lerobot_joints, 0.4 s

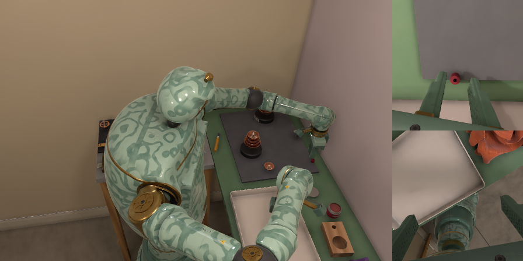R joints 119 33 -107 115 -101 94 -131, 395 -116 263, 0 0 -100, 0 -100 0, 110. L joints 63 43 -55 63 99 -107 55, 555 393 70, 1 -1 -100, -14 99 -2, 30. Torso joints 392. Base. Camera 247 -686 1168, -14 71 -69, 98 19 0
{"right_j1.pos": 119.1, "right_j2.pos": 32.7, "right_j3.pos": -107.3, "right_j4.pos": 114.9, "right_j5.pos": -100.9, "right_j6.pos": 94.1, "right_j7.pos": -130.8, "right_grip.pos": 100, "left_j1.pos": 62.5, "left_j2.pos": 42.7, "left_j3.pos": -55.4, "left_j4.pos": 62.8, "left_j5.pos": 99.1, "left_j6.pos": -107.0, "left_j7.pos": 55.0, "left_grip.pos": 27, "t1.pos": 392.3, "forward.pos": 0.0, "left.pos": 0.0, "turn_left.pos": 0.0}

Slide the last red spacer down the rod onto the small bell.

{"right_j1.pos": 119.1, "right_j2.pos": 32.7, "right_j3.pos": -107.3, "right_j4.pos": 114.8, "right_j5.pos": -100.8, "right_j6.pos": 94.0, "right_j7.pos": -131.0, "right_grip.pos": 100, "left_j1.pos": 64.9, "left_j2.pos": 36.1, "left_j3.pos": -55.8, "left_j4.pos": 49.8, "left_j5.pos": 95.1, "left_j6.pos": -104.0, "left_j7.pos": 50.4, "left_grip.pos": 27, "t1.pos": 392.3, "forward.pos": 0.1, "left.pos": 0.0, "turn_left.pos": 0.0}
